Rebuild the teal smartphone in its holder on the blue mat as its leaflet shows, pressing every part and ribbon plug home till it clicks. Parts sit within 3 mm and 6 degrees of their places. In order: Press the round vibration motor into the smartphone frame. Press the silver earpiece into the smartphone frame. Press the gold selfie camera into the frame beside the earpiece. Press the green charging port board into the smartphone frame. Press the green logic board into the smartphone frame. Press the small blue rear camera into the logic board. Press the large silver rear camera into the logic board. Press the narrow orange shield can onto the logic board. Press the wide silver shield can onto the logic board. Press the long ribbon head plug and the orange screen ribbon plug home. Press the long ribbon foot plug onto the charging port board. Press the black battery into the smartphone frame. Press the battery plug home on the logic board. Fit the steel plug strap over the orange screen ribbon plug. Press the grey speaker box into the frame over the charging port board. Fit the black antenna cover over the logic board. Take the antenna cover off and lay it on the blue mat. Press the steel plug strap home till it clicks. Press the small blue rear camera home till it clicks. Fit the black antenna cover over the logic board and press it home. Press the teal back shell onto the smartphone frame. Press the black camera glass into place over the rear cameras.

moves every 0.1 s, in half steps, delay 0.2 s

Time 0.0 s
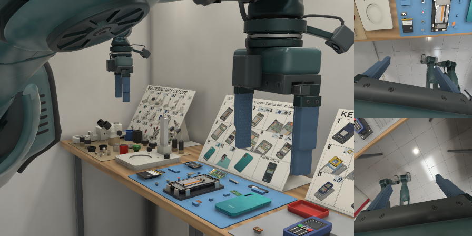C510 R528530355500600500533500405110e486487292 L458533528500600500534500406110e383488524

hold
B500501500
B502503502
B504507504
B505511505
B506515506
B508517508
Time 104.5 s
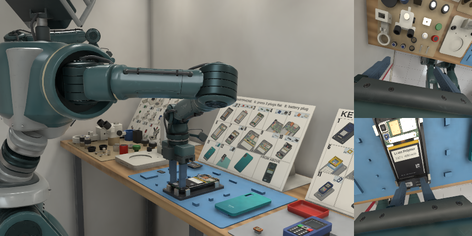C510 R501597510500600500558500419036e522515442 L411533637500600500560500420110e341487612

R506476520e502482517
R509480543500500500540
R514490567500500500540
R521496582500500500540
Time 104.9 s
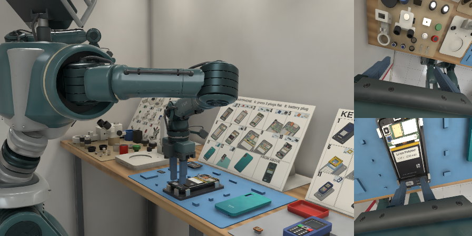C510 R502593513500600500558500419036e523513446 L411533637500600500560500420110e341488612

R524504597500500500532
R525508610
R528512617
R529516619
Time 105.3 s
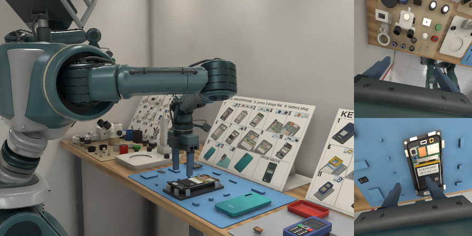C510 R506593529500600499558500419067e524513460 L411533638500600500560500420110e341487612

R527518619500500500500
R527518612
R525516602
R522518589
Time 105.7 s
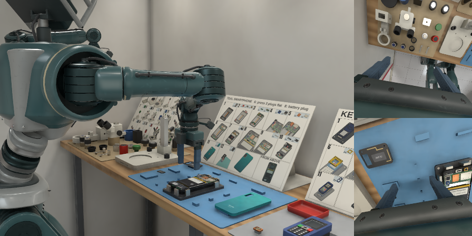C510 R511596556499600499558500419081e520518484 L411533638500600500560500420110e341487612

R519516572
R515512552
R509508526
R505502507
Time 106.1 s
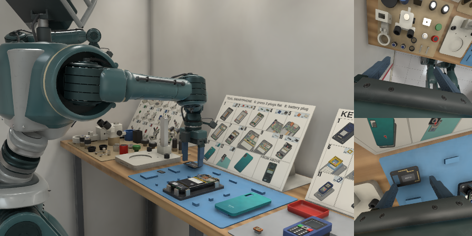C510 R515599577499600500558500419081e507525506 L411533638500600500560500420110e341487612

hold
hold
R498506500
R496510501
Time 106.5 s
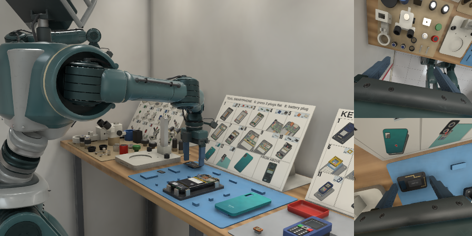C510 R516599579500600500558500419081e506526507 L411533638500600500560500420110e341488612

R496512501
R500510500
hold
R500502500
